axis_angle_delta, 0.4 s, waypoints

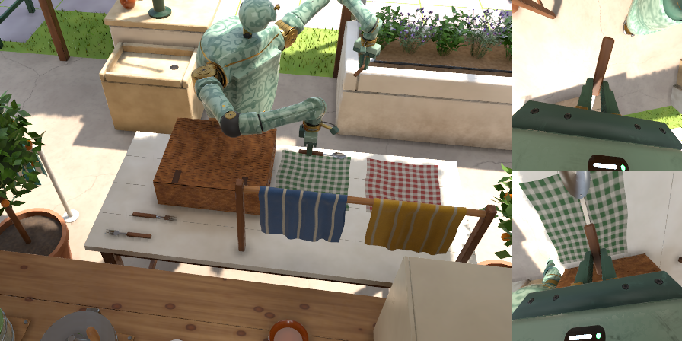R 547 -158 206, 0 1 -100, 56 -83 0, 15. L 393 438 215, 0 -1 -100, -100 -7 0, 15. Base. Camera 1268 -1243 1474, -46 50 -73, 74 68 0

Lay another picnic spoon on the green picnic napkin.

right position: -4.4 7.4 -13.7; rotation: 0.42 0.54 0.73 0.7; gripper: 0.9
left position: 0.0 0.0 0.0; gripper: 0.9
base: 0.0 0.0 0.0
